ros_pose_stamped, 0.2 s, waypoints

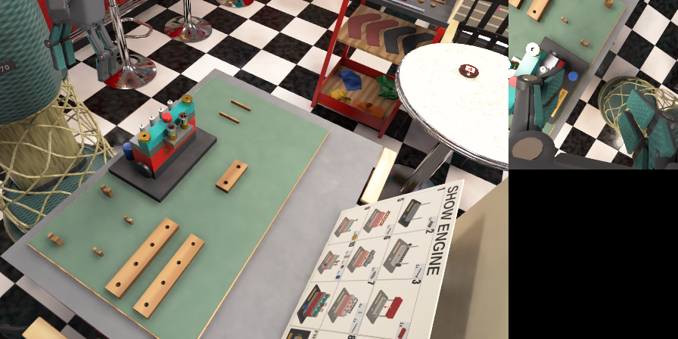R 485 98 281, 12 -22 -97, -87 -49 0, 80. Base. Camera 1085 -101 724, -36 48 -80, 71 70 10
pose: {position: {x: 0.4851, y: 0.0983, z: 0.2805}, orientation: {x: 0.855, y: -0.503, z: 0.110, w: 0.063}}
gripper: {position: 0.0798}
base: {forward: 0.0000, left: 0.0000, turn_left: 0.000}

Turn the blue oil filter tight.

finished: true
